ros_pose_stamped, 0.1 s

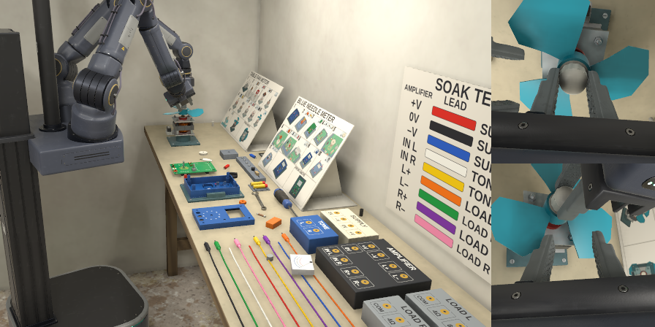R 508 51 176, 54 54 -64, 84 -29 47, 40. L 531 110 164, 0 0 -100, 29 96 0, 29. Base. Camera -445 -1731 646, 55 77 -34, 82 -57 3
right_pose: {position: {x: 0.5084, y: 0.0507, z: 0.1759}, orientation: {x: -0.681, y: -0.596, z: -0.425, w: 0.028}}
right_gripper: {position: 0.0402}
left_pose: {position: {x: 0.5307, y: 0.1105, z: 0.1644}, orientation: {x: -0.149, y: -0.989, z: 0.000, w: 0.001}}
left_gripper: {position: 0.0285}
base: {forward: 0.0000, left: 0.0000, turn_left: 0.000}

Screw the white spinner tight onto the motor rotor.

right_pose: {position: {x: 0.5084, y: 0.0508, z: 0.1759}, orientation: {x: -0.681, y: -0.596, z: -0.425, w: 0.028}}
left_pose: {position: {x: 0.5303, y: 0.1102, z: 0.1622}, orientation: {x: -0.181, y: -0.983, z: 0.000, w: 0.001}}
left_gripper: {position: 0.0000}
base: {forward: 0.0001, left: -0.0002, turn_left: 0.000}
